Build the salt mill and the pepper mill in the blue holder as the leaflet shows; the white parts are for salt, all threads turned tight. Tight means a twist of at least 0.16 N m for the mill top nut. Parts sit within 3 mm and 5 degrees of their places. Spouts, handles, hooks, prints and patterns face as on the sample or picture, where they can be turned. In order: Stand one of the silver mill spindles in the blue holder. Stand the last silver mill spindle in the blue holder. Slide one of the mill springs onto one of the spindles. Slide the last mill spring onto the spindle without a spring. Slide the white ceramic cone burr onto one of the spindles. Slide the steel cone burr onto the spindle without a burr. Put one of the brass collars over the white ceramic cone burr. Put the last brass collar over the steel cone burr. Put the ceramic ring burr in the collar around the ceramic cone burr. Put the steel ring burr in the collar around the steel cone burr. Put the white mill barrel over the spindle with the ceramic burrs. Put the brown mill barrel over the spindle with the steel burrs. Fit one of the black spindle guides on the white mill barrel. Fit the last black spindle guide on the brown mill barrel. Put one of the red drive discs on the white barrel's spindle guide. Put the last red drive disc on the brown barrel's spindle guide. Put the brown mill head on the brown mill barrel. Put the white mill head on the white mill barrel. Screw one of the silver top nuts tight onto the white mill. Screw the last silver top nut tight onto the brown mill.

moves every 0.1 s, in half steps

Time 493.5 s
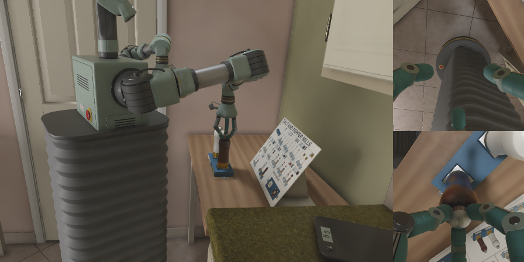C519 R539610547500600500598500522018t500484646i516509646m486508646e548526481 L464575583501600500600499500065t500540646i535480646m465480646e415535629

R499498498500638500500t500524486i469481477m528484479
R499498496500640500500
R499498496500640500500m528485479e501508504
R501496497499638498500
R499496498499638498500
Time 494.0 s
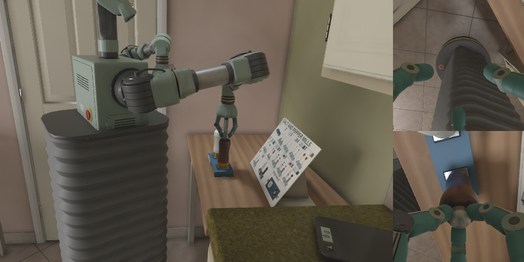C519 R539610547500600500573499432017t500484646i515509646m486508646e548527481 L464575583501600500600499500065t500540646i535480646m465480646e415535629

R499496498500638500500
R499496498500638500500
R499496496500638500500
R498496497500638500500
R498496497499638498500
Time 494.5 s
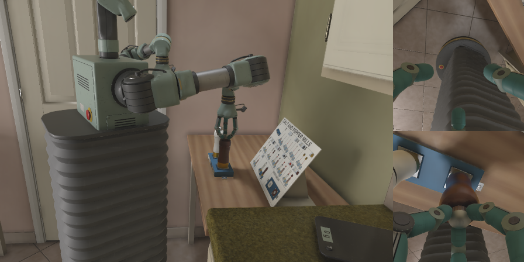C519 R539610547500600499486499401017t500484646i515509646m486508646e549530480 L464575583500600500600500500065t500540646i535480646m465480646e415535629

R498496497499638498500
R499496498499638498500i470480476
R499496496500640500500
R499496496500640500500
R499496496500638500500
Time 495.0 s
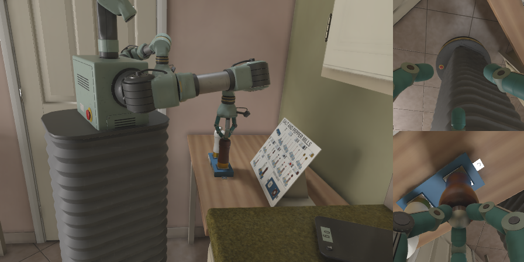C519 R539610547499600499410499456017t500484646i516509646m487508646e550534479 L464575583501600500600499500065t500540646i535480646m465480646e415535629

R498496497500638500500
R499496498500638500500
R499496498500638500500
R498496497500638500500
R498496497500638500500
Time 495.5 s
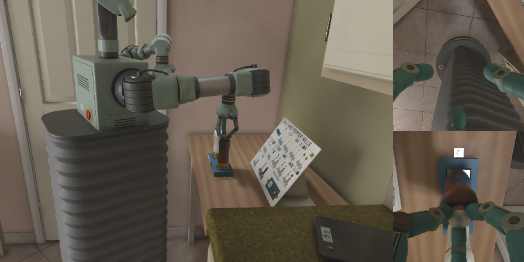C519 R539610547499600500413499549017t500484646i516509646m487508646e551538478 L464575583501600500600499500065t500540646i535480646m465480646e415535629

R498496497500638500500t501522488i471481479m527486480
R499496498500638500500t501516492i478485486m521490487
R498496497500640500500
R498496497500636500500i476485484m520489487
R499496496500604500500t501517492i474486484m518488488
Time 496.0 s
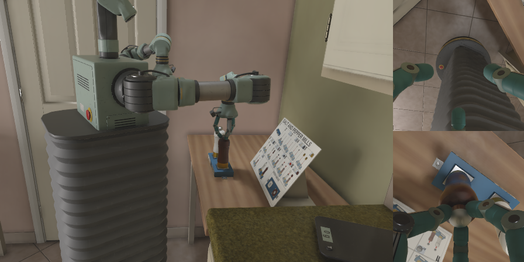C519 R539610547499600500490499599018t500483646i518507647m489510645e551544477 L464575583501600500600499500065t500540646i535480646m465480646e415535629

R501496497500562500500
Rt501518491i471487482m518486487
R499496498t501521489i468486479m520484484
Rt501523487i466485476m523483481
Rt501524486i464485475m524482480
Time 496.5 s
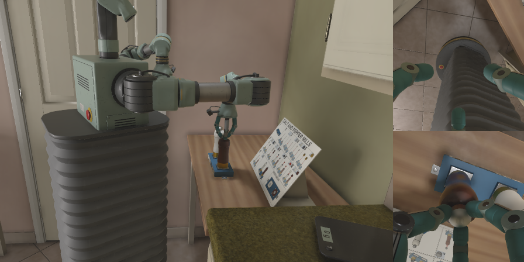C519 R539610547499600500508500600018t500484646i518507647m489510645e551545477 L464575583500600500600500500065t500540646i535480646m465480646e415535629

Rt501515492i477490487m515488489
Rt500502499i496498498m503498498
Rt500498500i501500500m499501500
Rt500497500i502501500m498501500
Rt500497500i502502500m497502500
Rt500495500i504503500m494503500
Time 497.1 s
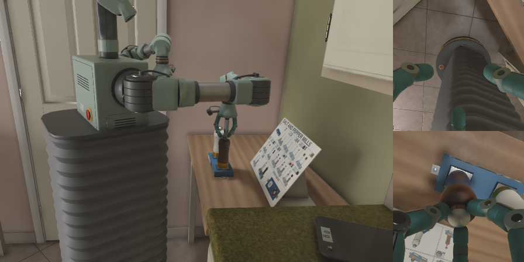C519 R539610547499600501508500600025t500479647i521509647m486512646e551545477 L464575583501600500600499500065t500540646i535480646m465480646e415535629

Rt500495500i502503500m492502501
Rt500497500i500503500
Ri499502499m496500501
hold
R499498498500494500500
R499498498501482497500i500501500
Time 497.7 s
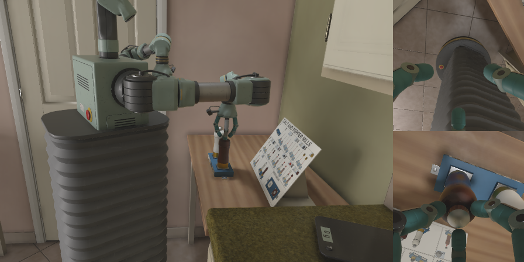C519 R539610547499600500507500600033t500475647i522512646m479513647e551545477 L464575583501600500600499500065t500540646i535480646m465480646e415535629

R499498498501458497500
R498498497501422497500
R498498497500392500500
R498498497500372500500
R499498498500364500500
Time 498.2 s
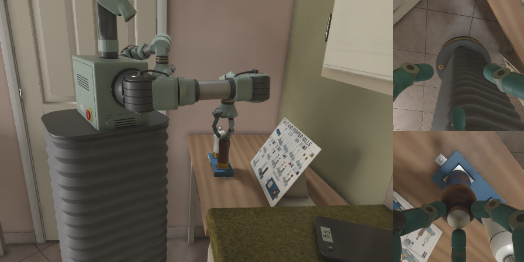C519 R539610547500600500455500589034t500475647i522512646m479513647e551542478 L464575583501600500600499500065t500540646i535480646m465480646e415535629

R499498498500362500500
R499498498500362500500
R501498497500362500500
R501496497500362500500
R498496497501362502500
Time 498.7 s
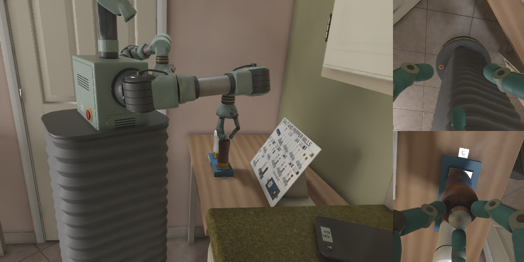C519 R539610547500600500401500514034t500475647i522512646m479513647e550537479 L464575583501600500600499500065t500540646i535480646m465480646e415535629

R498496497501362502500
R498498497501362502500
R501498497502362499500
R501498497502362499500
R498498497500362500500
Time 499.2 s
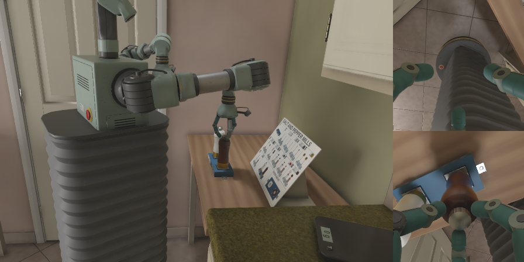C519 R539610547499600500432500426034t500475647i522512646m479513647e550533479 L464575583501600500600499500065t500540646i535480646m465480646e415535629

R498498497500360500500
R499496498500360500500
R499496498500360500500
R499498498500362500500
R498498497501362502500
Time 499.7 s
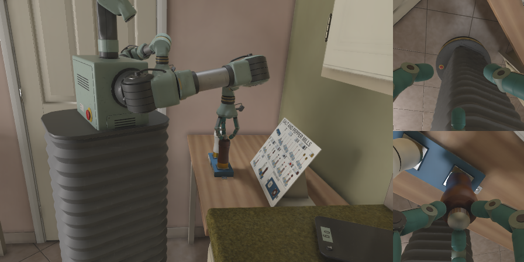C519 R539610547500600499523499403034t500475647i522512646m479513647e549529481 L464575583501600500600499500065t500540646i535480646m465480646e415535629

R499498496501362502500
R499496496501362502500
R499496496500362500500
R499498498502362499500
R499498498502362499500
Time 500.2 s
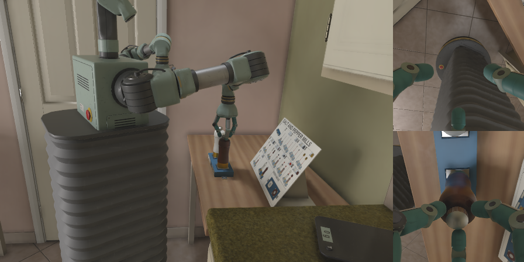C519 R539610547500600499593499464034t500475647i522512646m479513647e548527481 L464575583501600500600499500065t500540646i535480646m465480646e415535629

R498498497500362500500
R498498497500362500500
R498498497500362500500
R501498497500362500500
R501496497500360500500
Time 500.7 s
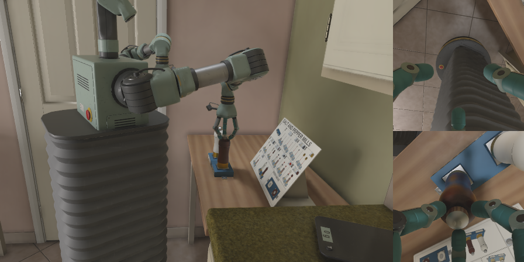C519 R539610547501600500583499556034t500475647i522512646m479513647e547525482 L464575583501600500600499500065t500540646i535480646m465480646e415535629

R501496497500376500500
R498496497500416500500
R498498497
hold
hold
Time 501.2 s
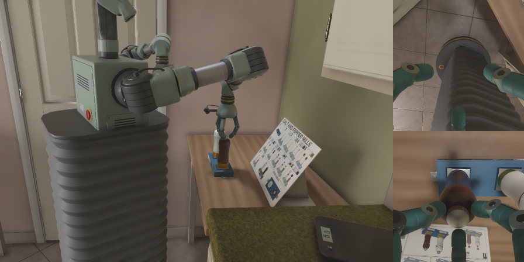C519 R539610547501600500540500592034t500475647i522512646m479513647e547524482 L464575583501600500600499500065t500540646i535480646m465480646e415535629

hold
Rt500503500i498499500m502498500
Rt500505500i496498500m504497500
Rt500505500m504497500
Rt500505500i496498500m505497500
Rt500505500i496498500m505497500
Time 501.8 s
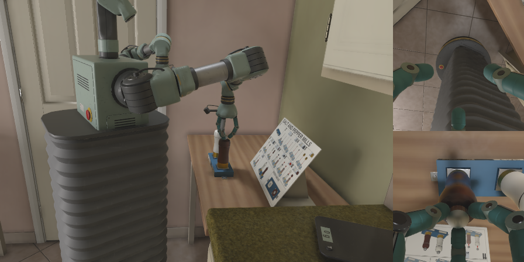C519 R539610547501600500540500592024t500480647i518511647m483510647e547524482 L464575583501600500600499500065t500540646i535480646m465480646e415535629

Rt500500499i496498500m505497500
Ri498499500m501500500
Rt500510496i490494495m511494494
Rt500520491i479488487m521488486
Rt500528485i470483477m530482476
Rt500526485i471482478m529482477
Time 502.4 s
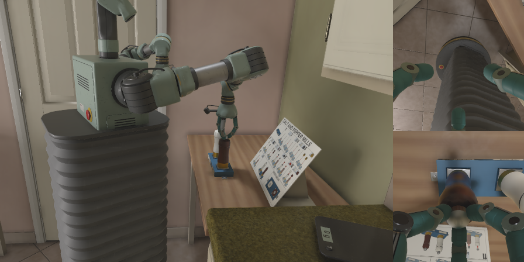C519 R539610547501600500540500592018t500483646i514510646m487509646e547524482 L464575583500600500600500500065t500540646i535480646m465480646e415535629

R499496498501512502500i472482479
R499496498501528502500
R499496498501562502500m528481478
R499496498501594502500
R498496497500620500500
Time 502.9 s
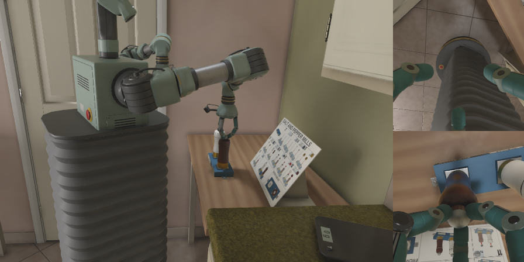C519 R539610547500600500564500577017t500483646i516508646m489510646e547525482 L464575583500600500600500500065t500540646i535480646m465480646e415535629

R498496497500634500500t500525486i470484478m524479479
R498496497500638500500
R499496498500640500500i469486478m522477480
R499496498500640500500
R501498497500638500500i465489477m519475481
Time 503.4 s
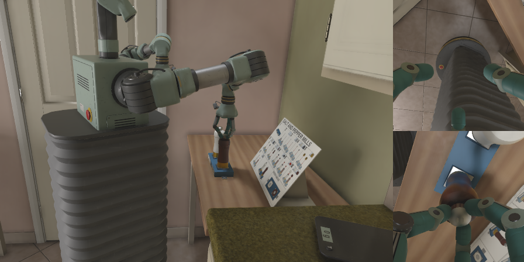C519 R539610547499600500600501494018t500483646i521504646m493511645e548527481 L464575583501600500600499500065t500540646i535480646m465480646e415535629

R501498497499616498500
R501498497500588500500t501522487i459494476m516478483
R501498497500566500500t501521487i456498475m513477484
R501498497500480500500t501520488i454501475m511475484
Rt502519488i453502474m510473484
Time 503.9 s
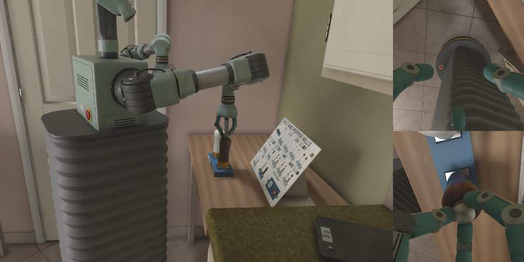C519 R539610547500600500582501442017t500487644i527499646m497511643e548528480 L464575583501600500600499500065t500540646i535480646m465480646e415535629

Rt502519489i452502474
Rt502519489i453501474
Rt502519489i453500473
Rt503519489m513474484
Rt501511494i469498486m511487491
